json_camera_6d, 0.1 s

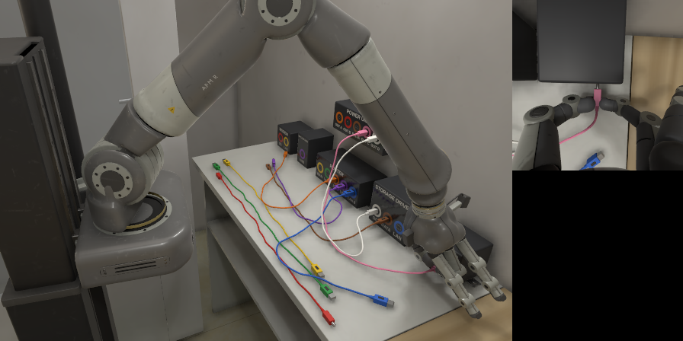R 391 214 888, 31 79 53, 40 39 -83, 5, tips 0 -16 157, 30 127 155, 0 13 160, -30 126 155. Camera 648, 0 -88 -47
{"arm": {"position": [0.391, 0.214, 0.888], "rotation": [0.860, -0.471, 0.194, 0.403, 0.394, -0.826], "gripper": 0.005, "thumb": [0.000, -0.016, 0.157], "index": [0.030, 0.127, 0.155], "middle": [0.000, 0.013, 0.160], "ring": [-0.030, 0.126, 0.155]}}

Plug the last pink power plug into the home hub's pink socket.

{"arm": {"position": [0.396, 0.213, 0.890], "rotation": [0.860, -0.472, 0.194, 0.402, 0.394, -0.827], "gripper": 0.000, "thumb": [0.000, 0.003, 0.146], "index": [0.030, 0.127, 0.155], "middle": [0.000, -0.018, 0.138], "ring": [-0.030, 0.126, 0.156]}}
